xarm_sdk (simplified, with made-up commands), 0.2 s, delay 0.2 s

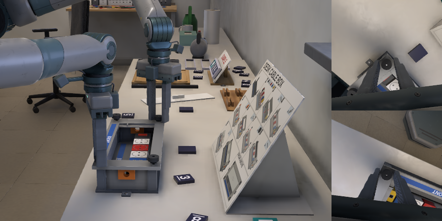R 488 -306 84, 0 0 -100, -27 96 0, 37. L 612 30 84, 0 0 -100, 84 -55 0, 37. Base. Camera 672 -1435 533, -3 96 -28, 100 3 0
right.set_servo_cartesian([488.1, -305.5, 84.2, 179.9, -0.1, -164.4])
right.set_gripper_position(247)
left.set_servo_cartesian([612.2, 30.2, 84.4, -179.9, 0.0, 56.7])
left.set_gripper_position(245)
base.move(0.0, 0.0, 0.0)

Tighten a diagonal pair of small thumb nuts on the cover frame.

right.set_servo_cartesian([488.3, -305.2, 84.2, 180.2, 0.1, -156.7])
right.set_gripper_position(1)
left.set_servo_cartesian([612.1, 30.1, 84.9, -180.3, -0.2, 64.3])
left.set_gripper_position(0)
base.move(0.1, 0.2, 0.0)
